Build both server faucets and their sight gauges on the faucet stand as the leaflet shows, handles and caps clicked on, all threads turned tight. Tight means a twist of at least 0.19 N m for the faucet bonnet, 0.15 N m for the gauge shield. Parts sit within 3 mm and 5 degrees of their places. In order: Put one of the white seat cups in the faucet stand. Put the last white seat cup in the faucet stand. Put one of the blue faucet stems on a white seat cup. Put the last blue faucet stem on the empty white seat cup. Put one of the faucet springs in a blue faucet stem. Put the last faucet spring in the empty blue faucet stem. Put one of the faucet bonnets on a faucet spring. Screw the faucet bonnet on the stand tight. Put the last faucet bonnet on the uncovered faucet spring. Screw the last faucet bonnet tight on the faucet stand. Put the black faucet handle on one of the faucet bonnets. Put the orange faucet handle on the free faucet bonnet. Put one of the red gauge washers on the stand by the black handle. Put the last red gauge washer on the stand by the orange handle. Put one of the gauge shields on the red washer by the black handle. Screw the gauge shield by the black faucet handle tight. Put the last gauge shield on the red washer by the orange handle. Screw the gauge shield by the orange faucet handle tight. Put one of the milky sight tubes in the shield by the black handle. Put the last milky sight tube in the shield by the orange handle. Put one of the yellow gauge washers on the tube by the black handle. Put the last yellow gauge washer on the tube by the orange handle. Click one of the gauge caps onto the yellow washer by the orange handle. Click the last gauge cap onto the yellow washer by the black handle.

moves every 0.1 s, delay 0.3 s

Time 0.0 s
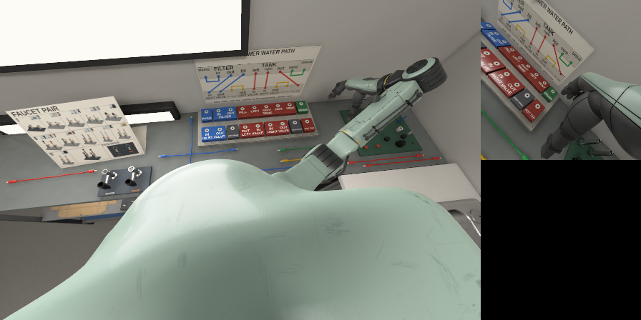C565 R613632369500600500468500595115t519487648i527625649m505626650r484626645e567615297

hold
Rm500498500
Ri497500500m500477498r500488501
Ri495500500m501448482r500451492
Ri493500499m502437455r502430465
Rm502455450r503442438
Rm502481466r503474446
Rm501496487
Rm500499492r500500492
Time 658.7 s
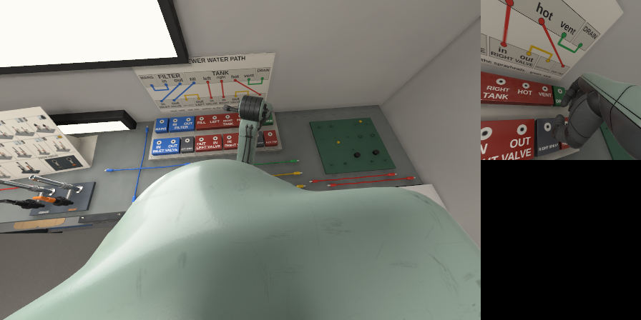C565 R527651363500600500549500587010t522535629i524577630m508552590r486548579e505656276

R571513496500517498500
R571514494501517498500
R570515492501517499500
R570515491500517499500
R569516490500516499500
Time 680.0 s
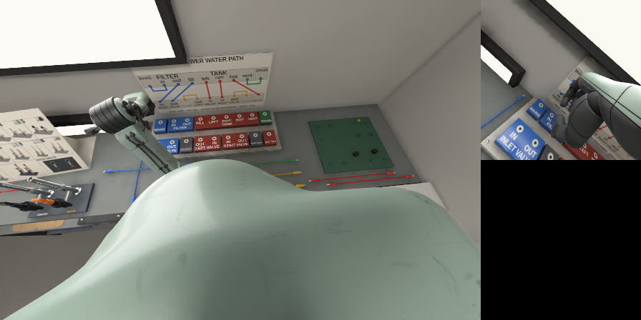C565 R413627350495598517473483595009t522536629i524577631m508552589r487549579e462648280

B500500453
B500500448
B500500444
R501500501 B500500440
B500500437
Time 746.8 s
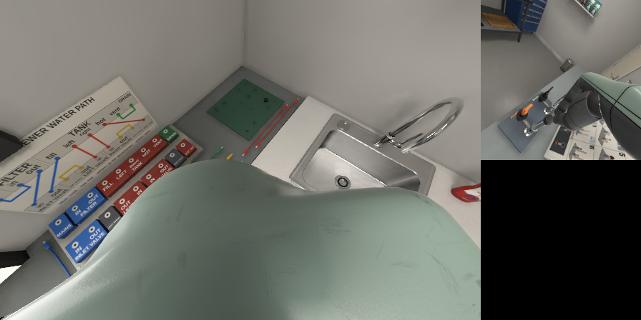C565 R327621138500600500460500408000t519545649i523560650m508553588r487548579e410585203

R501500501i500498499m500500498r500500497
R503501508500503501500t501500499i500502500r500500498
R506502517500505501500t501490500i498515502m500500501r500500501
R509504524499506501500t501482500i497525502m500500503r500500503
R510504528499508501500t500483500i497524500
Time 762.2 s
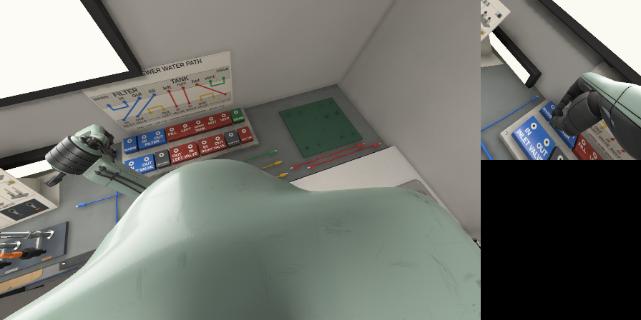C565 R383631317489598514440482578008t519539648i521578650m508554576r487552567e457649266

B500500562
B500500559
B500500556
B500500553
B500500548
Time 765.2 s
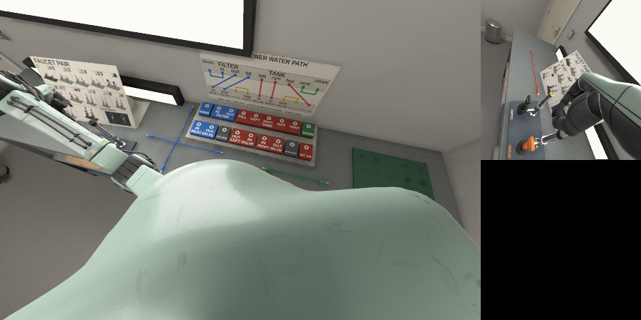C565 R339621349497600503438496579008t519539648i521578650m508554576r487552567e424613290

R481507513499500500500
R488511508
R494513504
hold
hold
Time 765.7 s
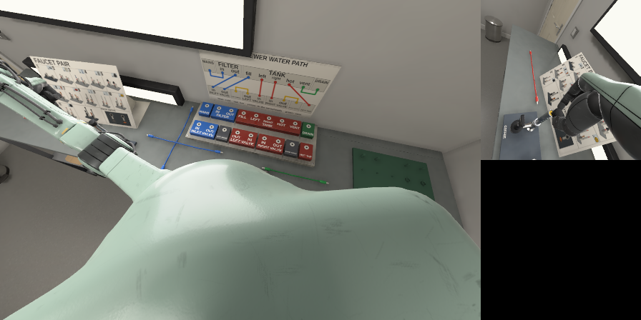C565 R326624359500600500438500579008t519539648i521578650m508554576r487552567e417594295

R500500500
hold
R500501500
R499502499500501501500
R499504499501501501500t502509498
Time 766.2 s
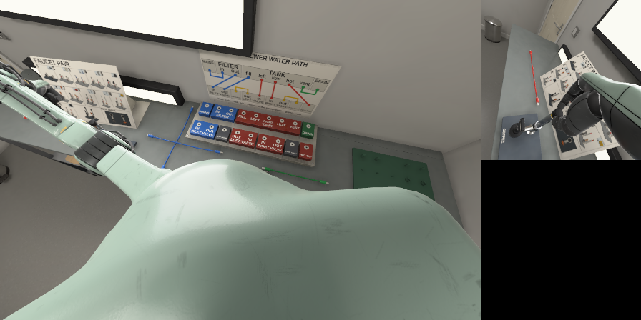C565 R324627360499600500438499579008t519539648i521578650m508554576r487552567e417593296

R500505499
R500505500
R500505500
R501506500
R501505500
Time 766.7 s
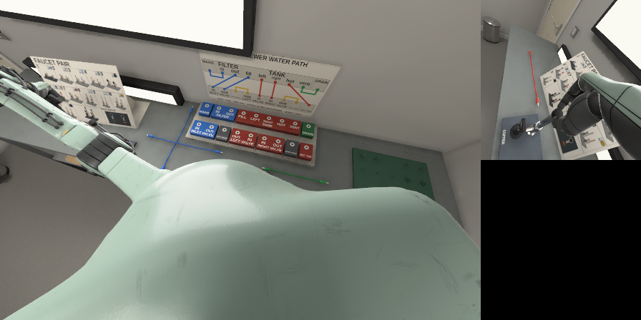C565 R323629360498600501439498579008t520539648i521578650m508554576r487552567e417595295

hold
hold
Rt500508498i501491498
Rt500503499i500496499
Rt500499500i500501500
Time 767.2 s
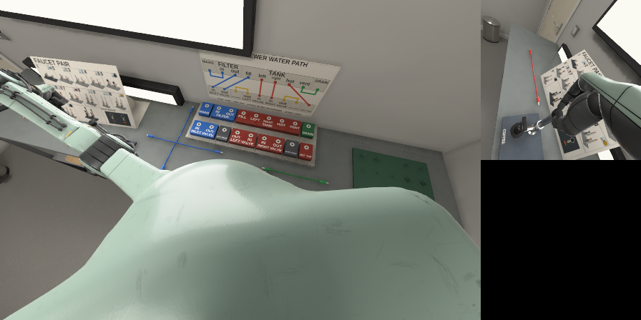C565 R324631360498600501439498579008t520539648i521578650m508554576r487552567e418596295

hold
Rt500499500
Ri500501500
Rt501498500i500502500
Rt501497500i500502500
R500500500t500497500m500500501r500499501
Rt499497500i499500500m500499506r500498506
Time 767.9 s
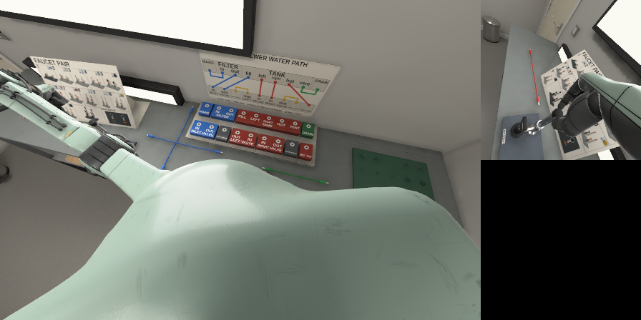C565 R324631360498600501439498579011t520537648i520580650m508554576r487552567e418596295

Rt499497500i500499500m500500507
R500497500m500501506r500499507
R500494500m500501505r500499506
R500491500m500500503r500499505
R500490500i500499500m500498506r500499504
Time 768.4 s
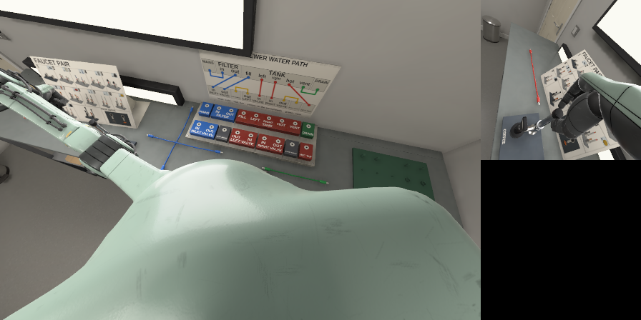C565 R324631360498600501439498579016t520532648i520581650m508553582r487549573e418596295

R500491500499500499500t499504500i500495500r500500502
R500494500498500498500
Rt500504500i501494500
Rt501503500i501494500
Rt500503500i500495500
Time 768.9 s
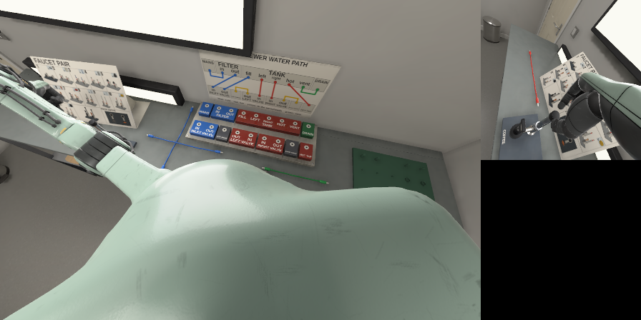C565 R323627360499600500439499579012t519534648i520578650m508552590r487548580e417593295

Rt500503500i500495500
Rt500503500i501495500
Rt500503500i501494500
Rt500504500i501494500
Ri501495500
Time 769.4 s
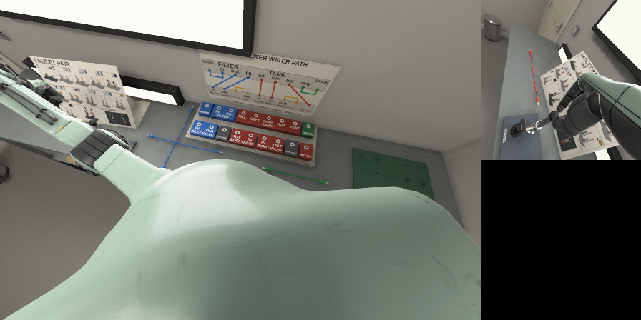C565 R323626360500600500439500579003t520539648i521570650m508552590r487548580e416592296

Rt500504500
R500500501t500504500
R499502503t500504500
R498505504t500504500
R498509503t500504500
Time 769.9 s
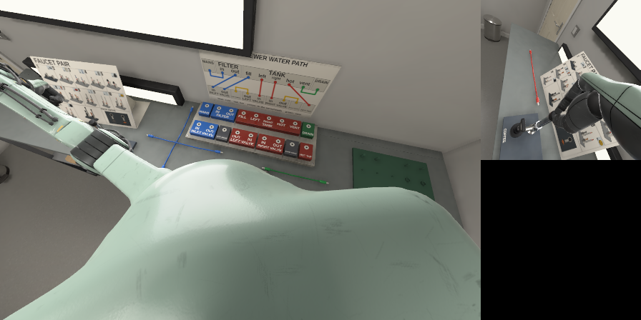C565 R323626360500600500439500579000t520544648i523563651m508552590r487548580e416592296

R499510501t500501500i500498500
R501513500t501507497i501492497m500500498r500500499
R500516501t501515495i502484494m500499496r500500496
R500519501t501513496
R500521500t501509498i501490497m500500496r500500496
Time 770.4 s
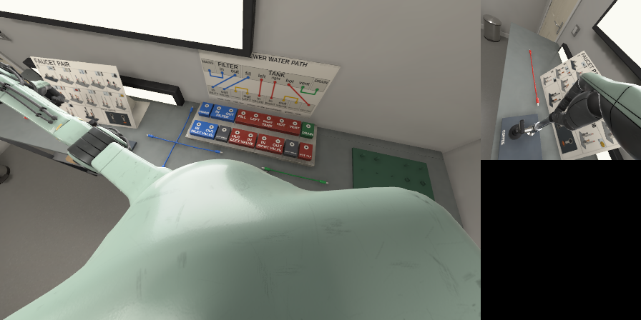C565 R322628361500600500439500579000t519546649i523563651m508552590r487548580e416590297

R500521501t501507498i501493498r500501497
R500519501t501507498m500501498
R500512502t501508498i501493498m500501498
R500504502t501509497i501492497
R500496501t502511497i502491497r500500499
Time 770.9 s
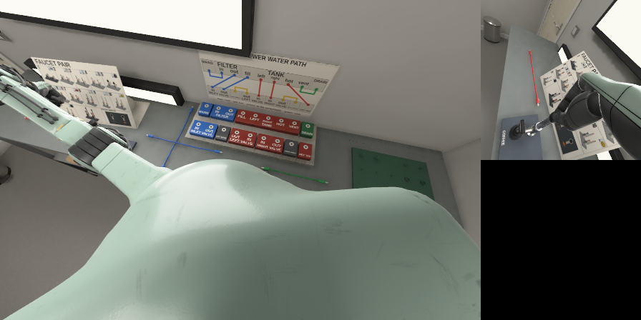C565 R321628362499600500439499579000t519547648i523561650m508552584r487549574e415590297

R500488501t502512496i502489496m500500499
R500482500t501509497i501492497m500500499
R501483499t501510497i501490497
R500488499i502489496m500500499
R499493500t502512496i502488496r500501499
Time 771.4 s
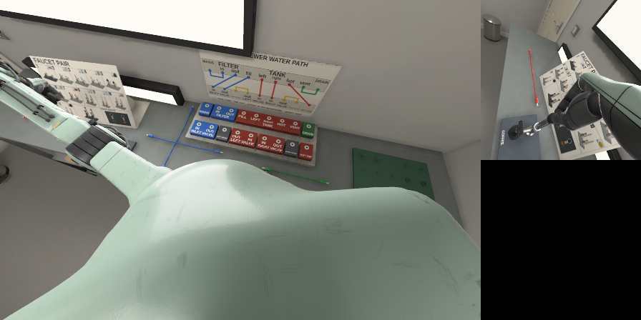C566 R323625361500600499439501579000t519548648i523561650m508553582r487549573e416589296

Rt501506498i500497499r500501500
Rm500500502r500500502
Rt501507498m500500503r500499503
Rt501505499i500499500m500500501r500499501
Rt501503499i500501500m500500502r500499501
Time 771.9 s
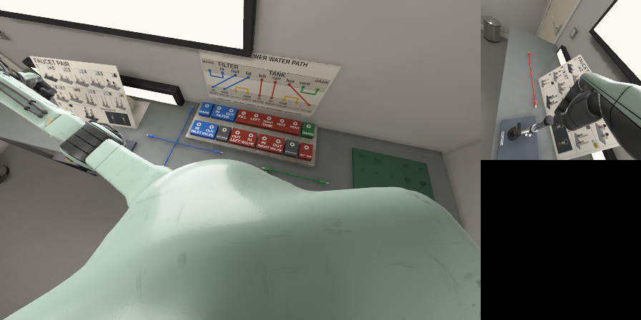C565 R323621361500600500439500579000t518546649i523560650m508553581r487550572e415586297

Rt501504499i501499500m500500502r500500501
Rt501504499i501497499m500500501
R501493500t501499500i500501500
R502482500t501483501i498518502m500500502r500500502
R505472500t500468500i497530501m500500504r500499504
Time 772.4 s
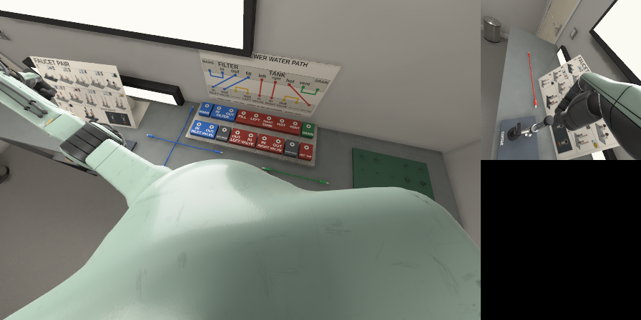C565 R323621361500600500439500579000t519547649i523563651m508553585r487549575e415586297

R509466500t500467500i497534499m500500505
R516467501500501500500t500479499m500500502
R524472502500502499500m500500501
R528482503500503499500
R529490503t501500500
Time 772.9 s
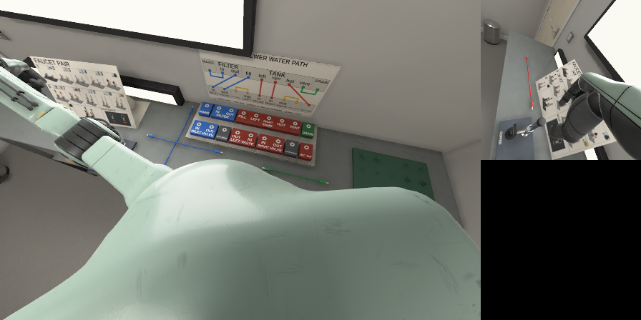C565 R325607361500600500439500579039t519516649i520595651m508553589r487548579e415584298

R526496502500502499500t500501500
R522499502499502499500
R514501501499502499500
R506501501
hold
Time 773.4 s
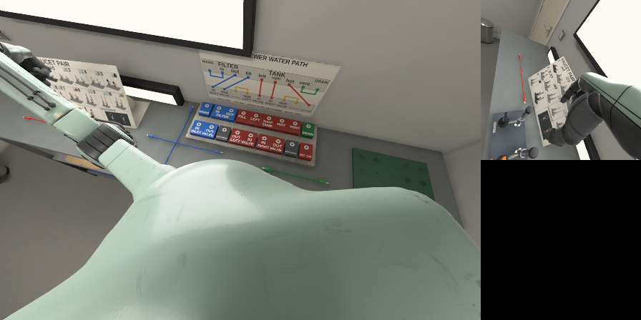C565 R340600362500600501443499582046t520512649i519601650m508553589r487548579e419591300

R500500500
hold
hold
hold
hold
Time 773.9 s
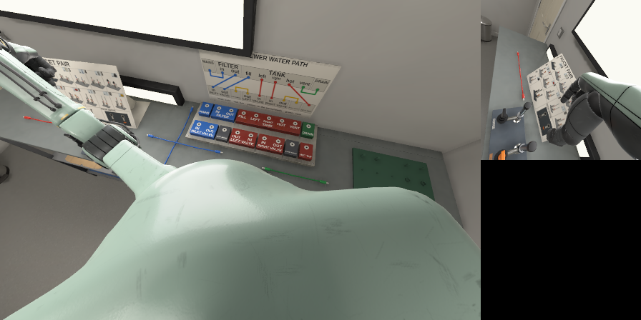C565 R342600362500600500444500583046t520512649i519601650m508553589r487548579e420593300

hold
hold
hold
hold
hold
